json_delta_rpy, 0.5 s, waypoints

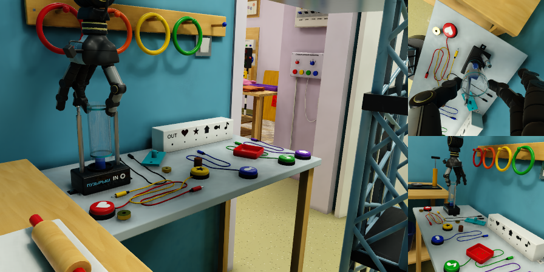R 556 340 220, 2 0 -100, 95 30 2, 50, tips 0 -40 176, 30 96 176, 0 33 178, -30 97 175. Camera -216 812 370, 63 -73 -25, -75 -66 3

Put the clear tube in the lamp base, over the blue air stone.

{"arm": {"position": {"x": 0.4, "y": 0.8, "z": -12.6}, "rotation": {"roll": 0.0, "pitch": -0.3, "yaw": 0.1}, "grip": 0.23, "thumb": {"thumb_x": 0.0, "thumb_y": 12.0, "thumb_z": -1.9}, "index": {"index_x": 0.0, "index_y": -1.1, "index_z": 0.8}, "middle": {"middle_x": 0.0, "middle_y": -18.5, "middle_z": -4.7}, "ring": {"ring_x": 0.0, "ring_y": -1.8, "ring_z": 0.9}}}
